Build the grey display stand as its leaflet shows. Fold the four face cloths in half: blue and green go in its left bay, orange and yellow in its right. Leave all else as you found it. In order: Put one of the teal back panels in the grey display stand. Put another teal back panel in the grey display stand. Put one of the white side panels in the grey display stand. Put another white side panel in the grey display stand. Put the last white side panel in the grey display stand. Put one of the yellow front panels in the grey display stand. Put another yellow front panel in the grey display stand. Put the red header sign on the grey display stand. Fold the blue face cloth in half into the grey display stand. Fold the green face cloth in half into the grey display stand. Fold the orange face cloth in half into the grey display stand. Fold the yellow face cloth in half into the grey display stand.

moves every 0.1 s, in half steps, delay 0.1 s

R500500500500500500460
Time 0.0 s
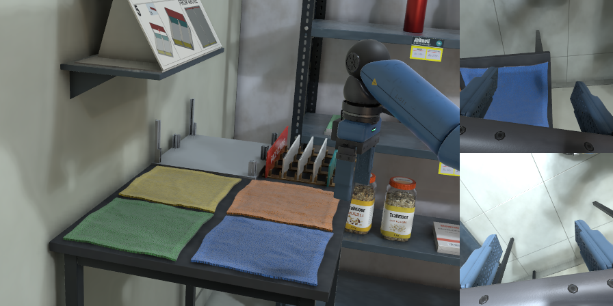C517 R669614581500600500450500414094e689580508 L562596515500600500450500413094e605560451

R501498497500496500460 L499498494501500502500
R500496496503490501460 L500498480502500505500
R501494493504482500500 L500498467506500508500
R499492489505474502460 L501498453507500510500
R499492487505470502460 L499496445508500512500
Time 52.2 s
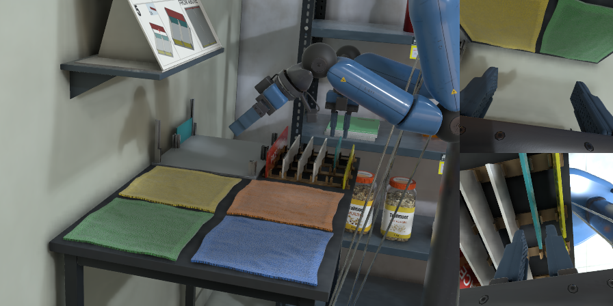C517 R588620697500600500597500475026e661570666 L511589593432571519473500404094e626574577

R500518500
R499528498
R499534498
R500530500499500498500
R500520500
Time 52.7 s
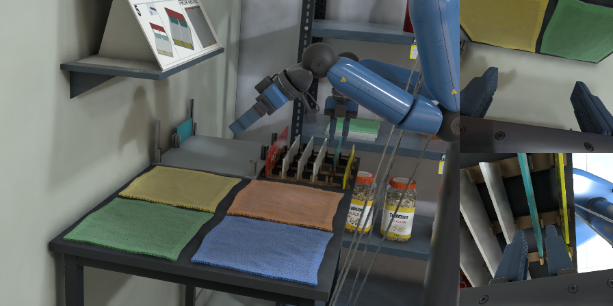C517 R588626697500600500597500475026e661570666 L511589593432571519473500404094e626574577

R498510501
hold
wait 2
R500500500500500500497
hold
hold
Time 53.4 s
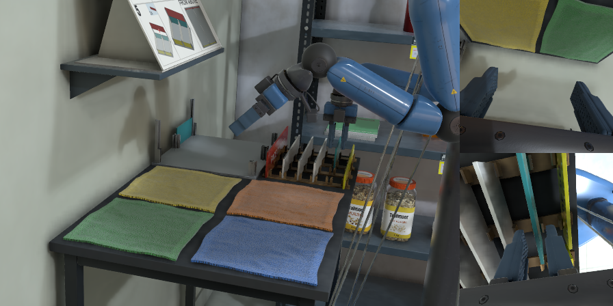C517 R587629697500600500597499475026e661570666 L511589593432571519473500404094e626574577

hold
R502498499500500500497
hold
R500500500500500500497
hold
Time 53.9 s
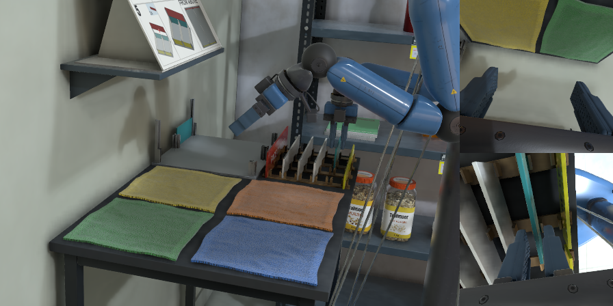C517 R588628697500600500597499475018e661570666 L511589593432571519473500404094e626574577

R500500500500500500497
hold
R500500500500500500497
hold
R500500500500500500497
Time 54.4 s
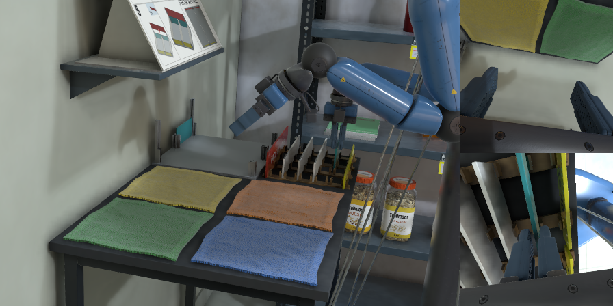C517 R588629697500600500597499475012e661570666 L511589593432571519473500404094e626574577

hold
R500498500500500500497
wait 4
R500500500500500500507
hold
hold
hold
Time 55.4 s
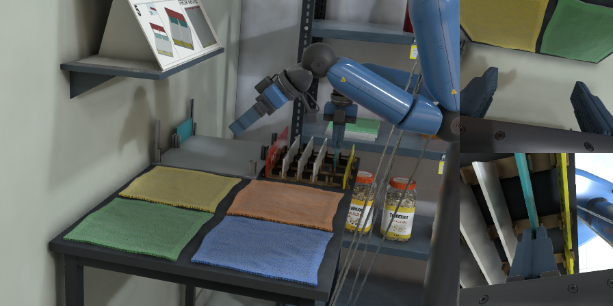C517 R588628697500600500597499475004e661570666 L511589593432571519473500404094e626574577

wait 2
R500482500
R497464499
R490448498502500504500
R479436498502500510500
R460436499505500520500
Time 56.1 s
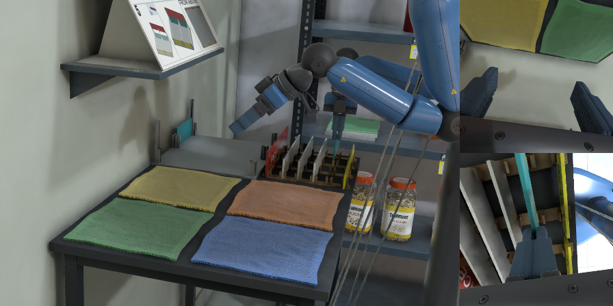C517 R586620697498600501597502475005e661570667 L511589593432571519473500404094e626574577

R444442497508500527500
R434448495511500533500
R432452496509500533500
R429460495505500524500
R427468494505500515500
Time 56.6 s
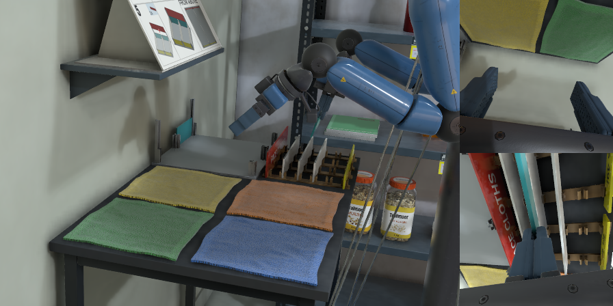C517 R570605696472596507593529476005e661571673 L511589593432570519473500404094e626574577

R426478492503500507500
R423486491
R422490492
R424492493
R423492491
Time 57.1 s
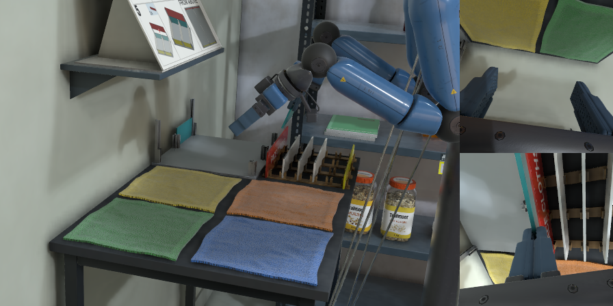C517 R548600694468594509591534476005e642578681 L511589593432571519473500404094e626574577

R423490491
R423490491
R424492493
R423492491
R422492492
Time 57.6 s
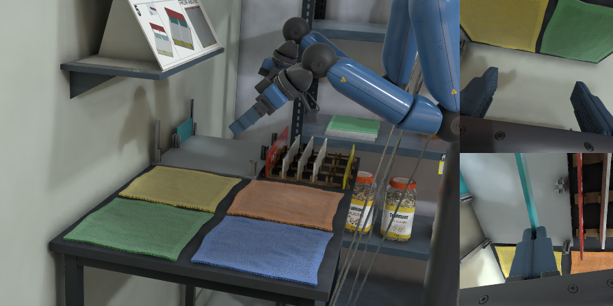C517 R527598691468594509591533476005e618581683 L511589593432571519473500404094e626574577

R423490491
R423490491499498503500
R423492491
R424492493
R424490493
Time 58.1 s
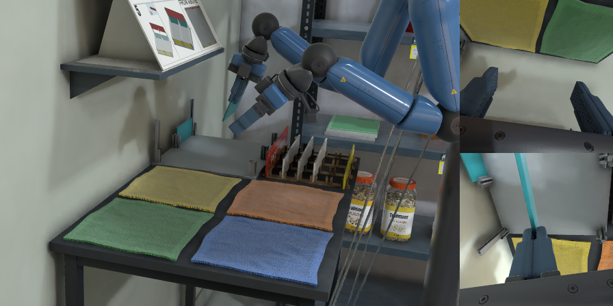C517 R505596688467594508591534477005e598577683 L511589593432571519473500404094e626574577

R423490491
R423490491
R426492492
R439492493
R458494495
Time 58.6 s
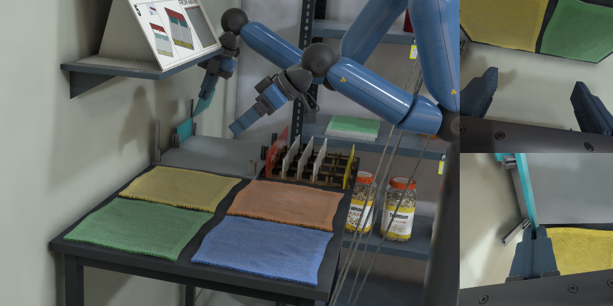C517 R484594686467594508591534477005e579570682 L511589593432571519473500404094e626574577

R479496498
hold
hold
hold
hold
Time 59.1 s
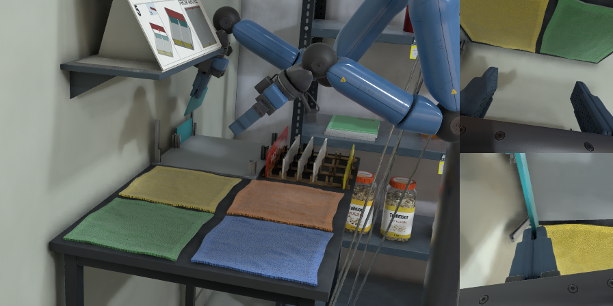C517 R480593686467594508591534477005e574567682 L511589593432571519473500404094e626574577

R491502500
R481502502
R470502503
R462502504500502500500
R459502506
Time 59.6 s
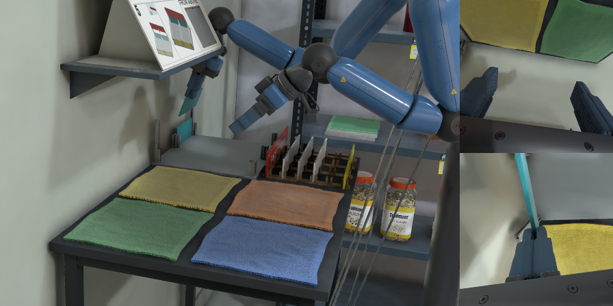C517 R475594686467594508591534477005e571565682 L511589593432571519473500404094e626574577

R459502506
R459502506
R460502505
R469502503
R478500504
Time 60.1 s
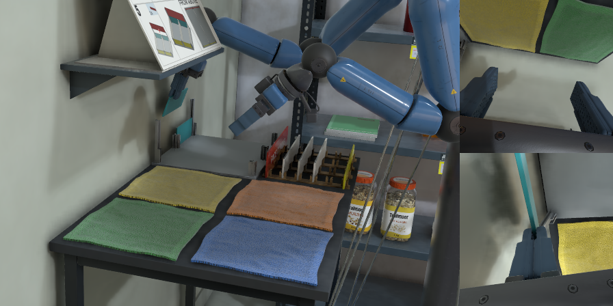C517 R464595687467594508591534476005e562558683 L511589593432571519473500404094e626574577

hold
R498498501
hold
hold
R500506500
R500512500
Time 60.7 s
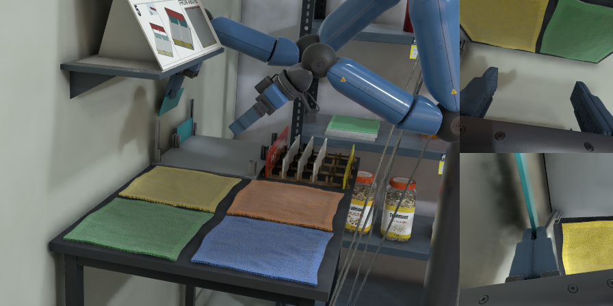C517 R462595688467594509591534476005e559556683 L511589593432571519473500404094e626574577

R500516500
R500514500
R500512500
R500510500
R500508500
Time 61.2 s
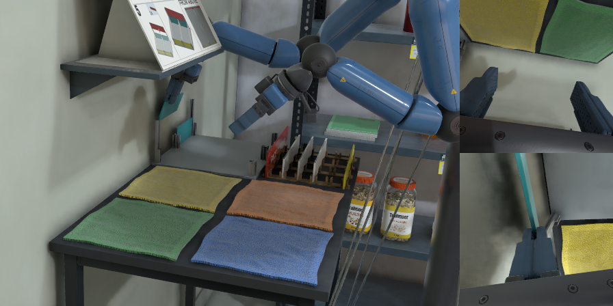C517 R462599688467594508591534476005e560557683 L511589593432571519473500404094e626574577

R498506501502500499500
R496504502
R493500503
R491500504
R488500503
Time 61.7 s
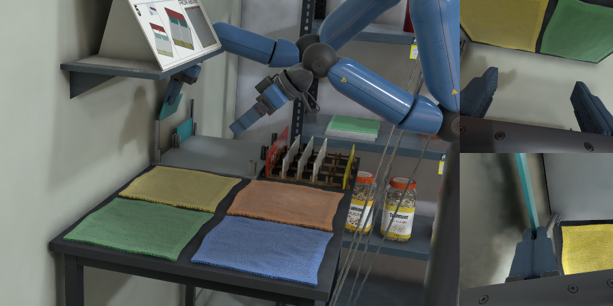C517 R461599688467594509591534476005e559556683 L511589593432570519473500404094e626574577

R488500503
R488502503
R486502504501500502507
R486504504
R488508503
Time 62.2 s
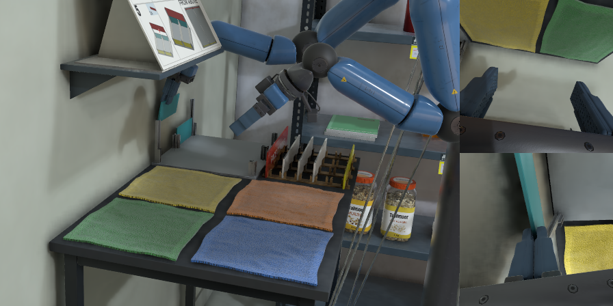C517 R459599689468594509591533477006e557554683 L511588593432570519473500404094e626574577

R490514502501502502507
R490516502
R495518502
R496512502
R496508502501500502507
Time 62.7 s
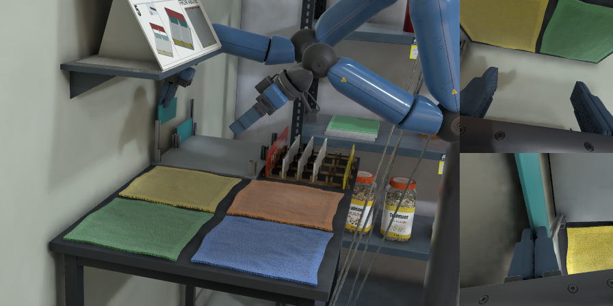C517 R457602689468594508591534476007e556553683 L511588593432570519473500404094e626574577

hold
hold
R498510501
R500518500502502499500
R499528498
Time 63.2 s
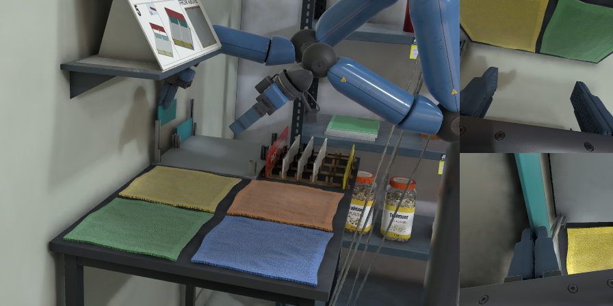C517 R457603689467594508591534476007e556553684 L511588593432570519473500404094e626574577

R497532499501502502500
R499536498501502502500
R499538498
R499536498
R499532498
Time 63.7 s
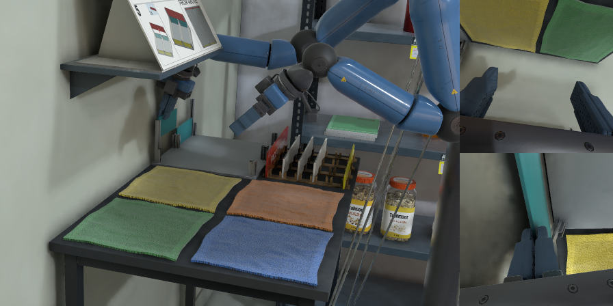C517 R457611689467594509591534475007e556553683 L511588593432570519473500404094e626574577

R499526498
R499520498
R499516498
R499516498
R498516496
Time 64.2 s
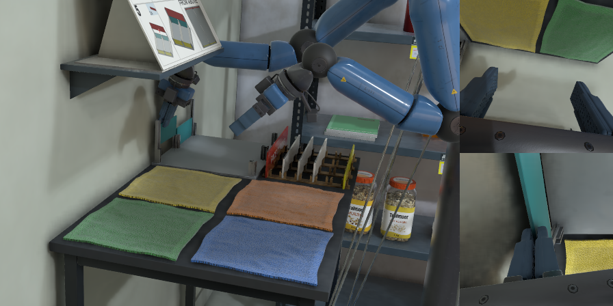C517 R457616689467594509591534475007e556553683 L511588593432570519473500404094e626574577

R498516496
R499516498
R499514498
R499510498
hold
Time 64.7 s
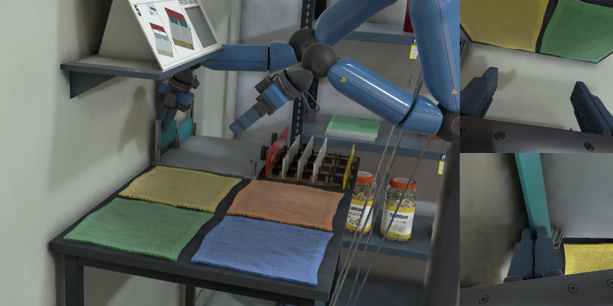C517 R457619689467594510591534475007e555552683 L511588593432570519473500404094e626574577

hold
hold
R499510498498500501506
R500518500
R500524500
R499524498
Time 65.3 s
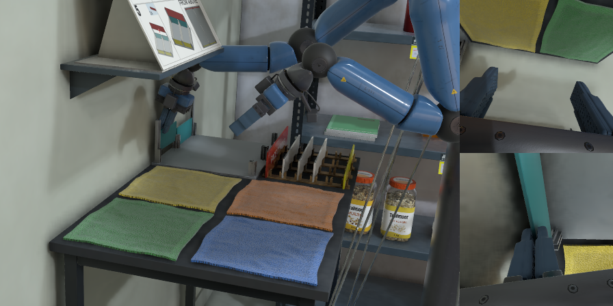C517 R457621689467594510591534475007e555552683 L511588593432570519473500404094e626574577

R499522498
R500520500
R500518500
R500516500
R500514500
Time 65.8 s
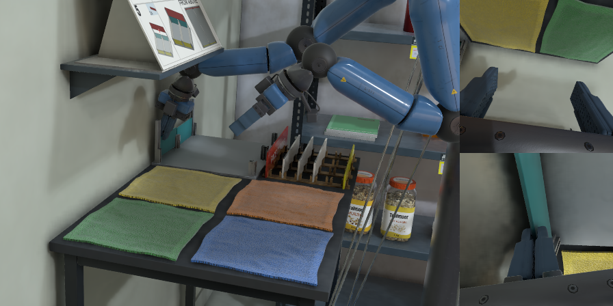C517 R457626689467594510591534475007e554550683 L511589593432570519473500404094e626574577

R500514500
R500514500
R500516500
hold
hold
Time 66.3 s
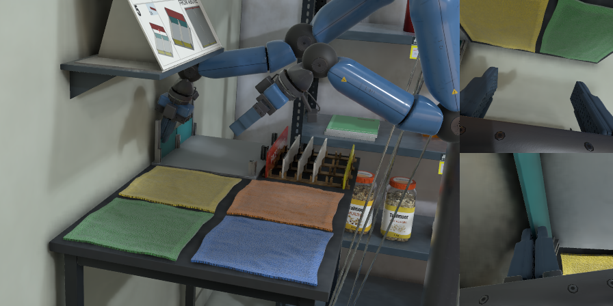C517 R457628689467594510591535476007e552549683 L511588593431570519473500404094e626574577

hold
R500510500
R500506500499500498510
R500502500
R500500500
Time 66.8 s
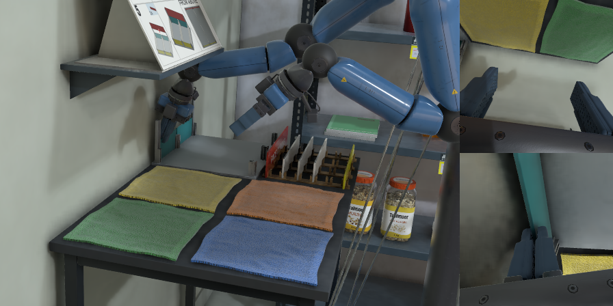C517 R457628689467594510591534476007e552549683 L511589593432570519473500404094e626574577

hold
hold
hold
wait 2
R500498500
R500488500e503494501 L500490500e500490500
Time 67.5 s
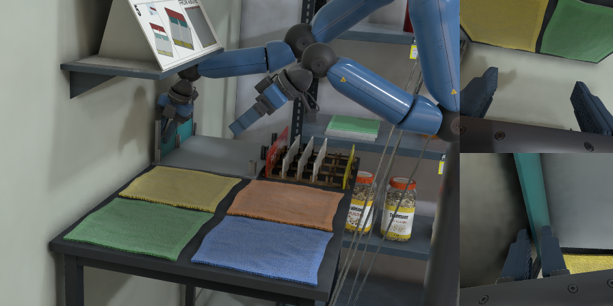C517 R457628689467594509591534476017e553549683 L511588593432570519473500404094e626574577

R502472499e503476501 L500474500e500472500
R502460499e503462501 L500458500e500460500
R500454500e503460501 L502454499e500458500
R501456502e503462501 L502458499e500460500
R501466502e498460501 L500468500e502460499
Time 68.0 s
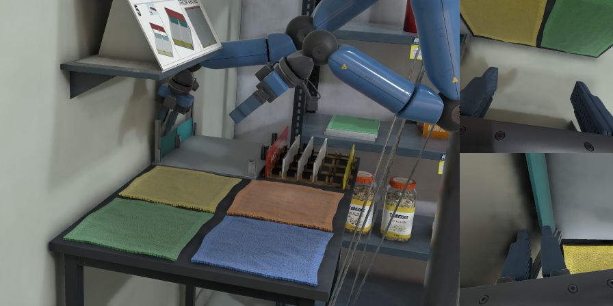C517 R457620689467594509591534476017e553543683 L511580593432570519473500404094e625567577

R500484500e498472501 L500482500e502474499
hold
hold
hold
hold
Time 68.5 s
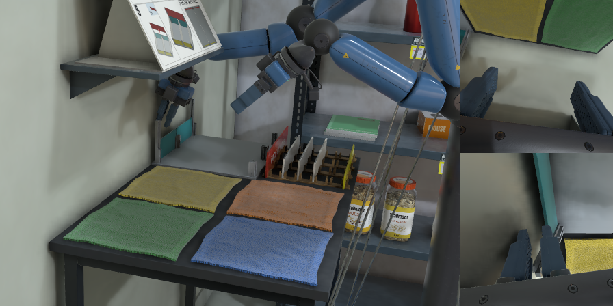C517 R457615689467594509591534476017e553537683 L511576593432571519473500404094e626562577

R518492501500500500509
R536486501
R555478501
R571472501
R580476501497500499500
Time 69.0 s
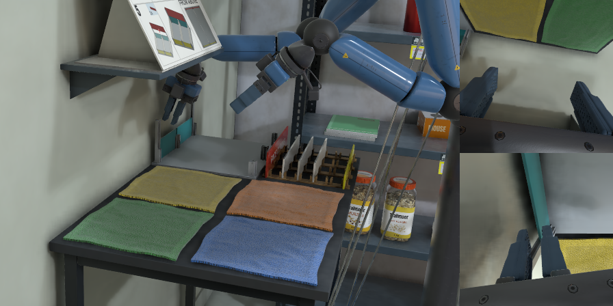C517 R464612689467594509591534476024e563547683 L511576593432571519473500404094e626562577

R580482503494500496500
R580490503492500493500
R580498503489498490500
R583502504485498487500
R586502505485498487500
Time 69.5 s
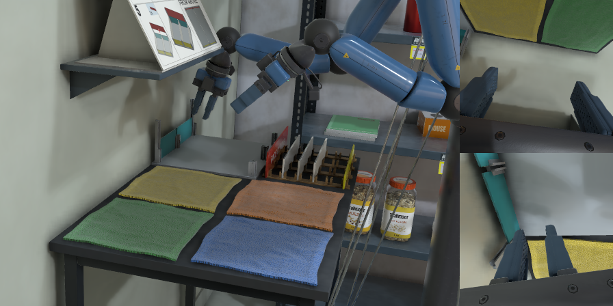C517 R486608690471596504592528474026e582559685 L511576593432571519473500404094e626562577

R586504505485498487500
R586504505485498487500
R586502505486496489500 L500500500
R584502506486496489500
R584504506485498487500
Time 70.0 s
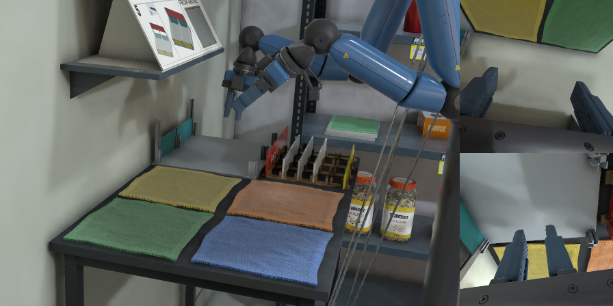C517 R510609691482598490595514474026e598565686 L511576593432571519473500404094e626562577

R584506506485498487500
R581510505486498489500
R579516504488498492500
R576522503489500496500
R574528503489500501500
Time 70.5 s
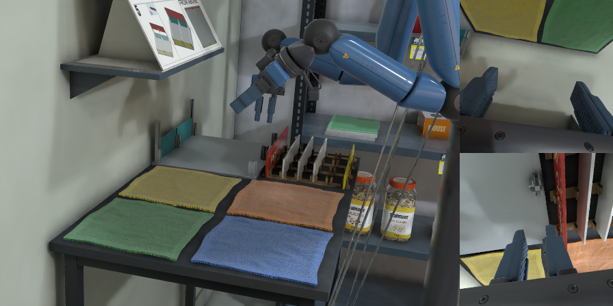C517 R533611693492597477597501474026e613568685 L511576593432571519473500404094e626562577

R572534502490500502500
R567536502492500502500
R554530502492500502500
R538522502494500501500
R521512502
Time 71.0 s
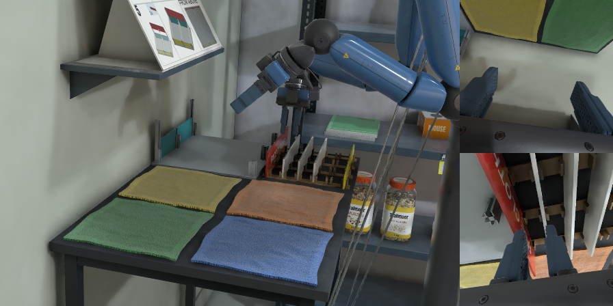C517 R551620694491594468597500474026e629568679 L511576593432570519473500404094e626562577

hold
R500500500
hold
hold
R500508500
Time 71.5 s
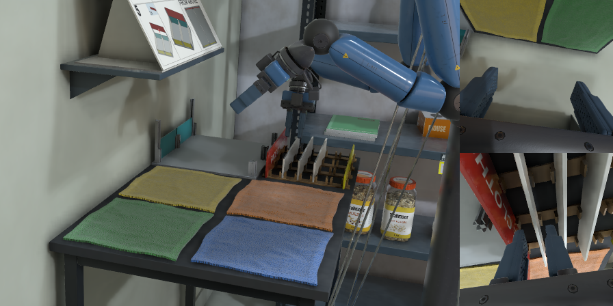C517 R554621694491594467597500474026e631567678 L511576593432571519473500404094e626562577

R500516500
R500526500
R500534500
R500536500
R500534500
